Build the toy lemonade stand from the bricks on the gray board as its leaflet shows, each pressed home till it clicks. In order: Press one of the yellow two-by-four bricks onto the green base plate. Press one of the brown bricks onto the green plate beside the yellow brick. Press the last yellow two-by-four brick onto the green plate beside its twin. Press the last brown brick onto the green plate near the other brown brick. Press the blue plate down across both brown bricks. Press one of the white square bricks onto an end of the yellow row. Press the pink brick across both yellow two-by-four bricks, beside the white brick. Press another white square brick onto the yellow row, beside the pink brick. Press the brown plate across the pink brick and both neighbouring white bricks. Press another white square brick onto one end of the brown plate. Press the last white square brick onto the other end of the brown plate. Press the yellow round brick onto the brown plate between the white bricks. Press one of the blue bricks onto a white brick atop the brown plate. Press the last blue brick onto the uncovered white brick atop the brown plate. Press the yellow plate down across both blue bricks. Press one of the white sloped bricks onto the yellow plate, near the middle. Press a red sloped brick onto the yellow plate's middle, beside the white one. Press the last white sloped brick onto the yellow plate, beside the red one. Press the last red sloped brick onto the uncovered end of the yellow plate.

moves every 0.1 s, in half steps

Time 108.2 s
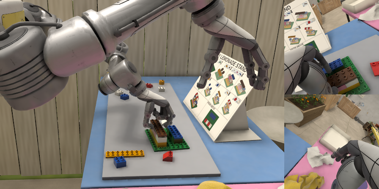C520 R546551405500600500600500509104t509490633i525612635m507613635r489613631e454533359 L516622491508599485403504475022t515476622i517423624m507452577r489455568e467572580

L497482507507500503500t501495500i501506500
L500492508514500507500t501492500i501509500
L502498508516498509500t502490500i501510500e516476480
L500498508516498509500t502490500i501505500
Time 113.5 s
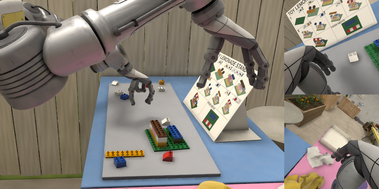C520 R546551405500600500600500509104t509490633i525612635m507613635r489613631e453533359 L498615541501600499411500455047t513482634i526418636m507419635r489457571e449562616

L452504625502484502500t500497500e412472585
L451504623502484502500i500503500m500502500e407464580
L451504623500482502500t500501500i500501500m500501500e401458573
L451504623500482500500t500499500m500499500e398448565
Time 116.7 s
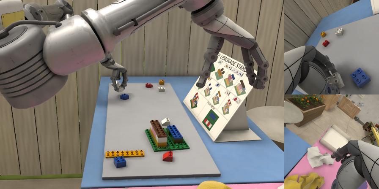C520 R546551406500600500600500508104t509490633i525612635m507613635r489613631e454533359 L471623611500600500430500429026t515471634i526429635m507429635r489456566e393534647

L535454408500514502500t504466487r500499497
L542468393500518502500t504466487r500499497e582548484
L545478386500520500500t503466487r500499497e595554475
L544482384500518500500t503466487e603558465
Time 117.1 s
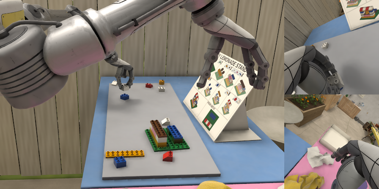C520 R546551406500600500600500508104t509490633i525612635m507613635r489613631e454533359 L480615589500600500421500438026t515471634i526429636m506429635r489455562e409543643

L544486384500518500500t503466487m500516494r500499498e607556454
L544490382500520500500t503466487i498518494e607548446
L544492384500520500500t503467487r500498499
L544492384498518500500t503467488m499516493
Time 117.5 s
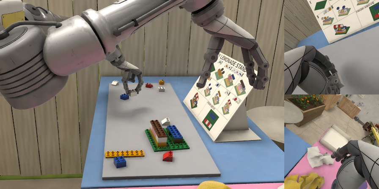C520 R546551406500600500600500508104t509490633i525612635m507613635r489613631e454533359 L490613563499600501413500450026t515471634i526429636m507429635r489454560e432554631

L542494384498518498500t503468488
L542496384500520498500t503468488e588524417
L542496384500520498500t503468488i497517494e583516412
L544498384498518498500t503468488e574514410
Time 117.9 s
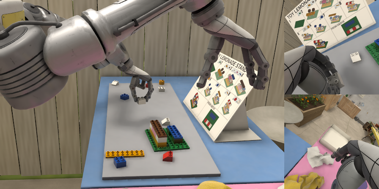C520 R546551405500600500600500508104t509490633i525612635m507613635r489613631e454533359 L500612537500600501407500463026t515471634i526430636m507429635r489453560e452560613

L545500386498518498500t503468488e566512410
L541502391498518498500t503468488e558508409
L536504402498518498500t503467487
L529504420498514498500t503467487
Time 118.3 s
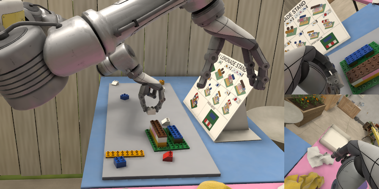C520 R546551405500600500600500508104t509490633i525612635m507613635r489613631e454533359 L509613515500600501403500474026t515471634i526430636m507429635r489453560e465562594

L519508449498508498500t503467487i497518494
L509510476500504498500t503467487
L503506493498502498500t503467487
Lt503467487
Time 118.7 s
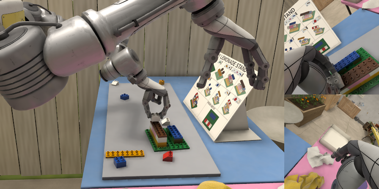C520 R546551405500600500600500508104t509490633i525612635m507613635r489613631e454533359 L513615505500600501402500480026t515471634i526429636m507429635r489453560e468564587

Lt503467487
Lt503467487
Lt503467487
Lt503467487
Lt503467487
L497498505t503467487
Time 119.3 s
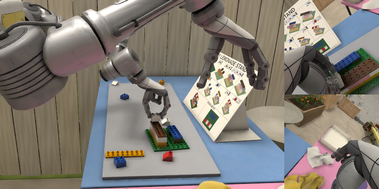C520 R546551405500600500600500508104t509490633i525612635m507613635r489613631e454533359 L513615505500600500402500480026t515471634i526429636m507429635r489453560e467564587

Lt503467487
L498498502t503467487
Lt503467487
Lt503467487
L498500502t503467487
L497504503500498498500t503467487
